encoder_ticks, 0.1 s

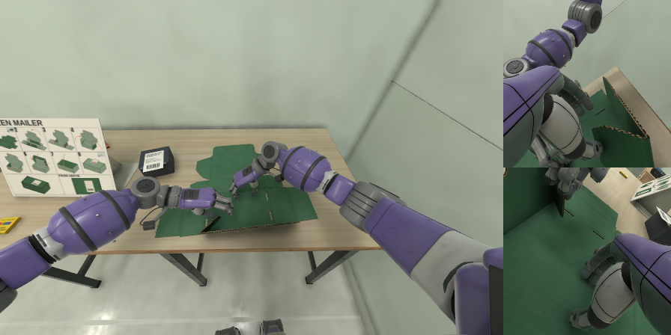R joints 54 22 -56 68 81 -66 -64, 464 -36 17, 1 0 -100, -1 100 0, 46, tips 16 15 124, 24 76 125, 7 75 125, -10 41 63. L joints 47 47 -65 92 128 -50 -89, 359 49 78, -2 -51 -86, 6 86 -51, 45, tips 14 -17 124, 24 -77 126, 6 -77 125, -10 -40 66. Torso joints 535. Base. Camera 86 -11 571, 68 -9 -73, -14 -99 0
2664,2296,1411,2816,2966,1292,1317,46,16,15,124,24,76,125,7,75,125,-10,41,63,2582,2580,1311,3095,3506,1479,1031,45,14,-17,124,24,-77,126,6,-77,125,-10,-40,66,535,0,0,2048

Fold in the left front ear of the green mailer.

2656,2293,1410,2801,2967,1300,1300,43,15,18,124,24,76,125,6,76,125,-10,41,62,2548,2580,1326,3108,3538,1478,988,44,15,-18,124,24,-77,126,6,-77,125,-10,-39,66,534,0,0,2048
